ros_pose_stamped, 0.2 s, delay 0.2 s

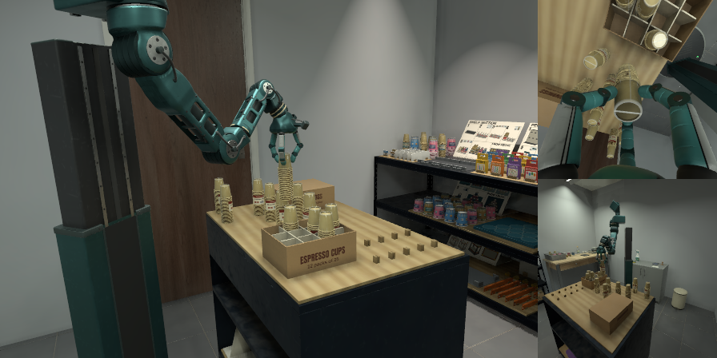R 209 488 313, -1 1 -100, -73 -68 0, 37, tips 0 -26 152, 23 14 152, -24 14 152. Base. Camera 725 -701 534, -43 88 -22, 90 43 -5
pose: {position: {x: 0.2086, y: 0.4880, z: 0.3129}, orientation: {x: -0.918, y: 0.398, z: 0.004, w: 0.001}}
gripper: {position: 0.0369}
thumb: {thumb_x: 0.0000, thumb_y: -0.0258, thumb_z: 0.1519}
index: {index_x: 0.0234, index_y: 0.0135, index_z: 0.1523}
middle: {middle_x: -0.0238, middle_y: 0.0137, middle_z: 0.1520}
base: {forward: 0.0000, left: 0.0000, turn_left: 0.000}

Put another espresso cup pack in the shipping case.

pose: {position: {x: 0.2874, y: 0.4439, z: 0.3012}, orientation: {x: -0.907, y: 0.421, z: 0.000, w: 0.000}}
gripper: {position: 0.0222}
thumb: {thumb_x: 0.0000, thumb_y: -0.0143, thumb_z: 0.1472}
index: {index_x: 0.0079, index_y: 0.0046, index_z: 0.1451}
middle: {middle_x: -0.0084, middle_y: 0.0049, middle_z: 0.1449}
